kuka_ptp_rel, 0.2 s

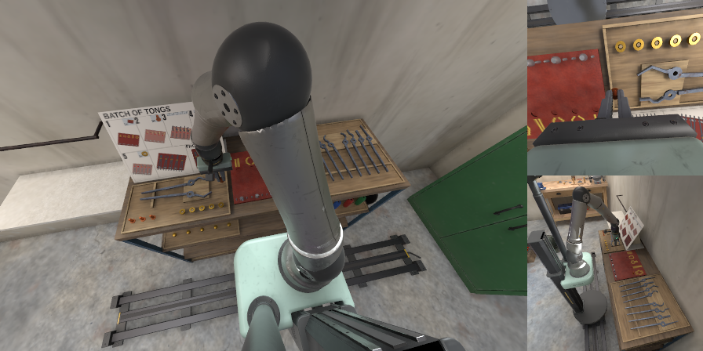R joints -40 21 -7 122 4 37 31, 385 234 94, 0 0 -100, 1 100 0, 9. Torso joints 508. Base. Camera 0 137 685, 52 -10 -85, -19 -98 0

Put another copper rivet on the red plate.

PTP_REL {A1 5.64, A2 -1.18, A3 -0.85, A4 1.92, A5 0.28, A6 -0.70, A7 -6.75}
GRIP(0.0)
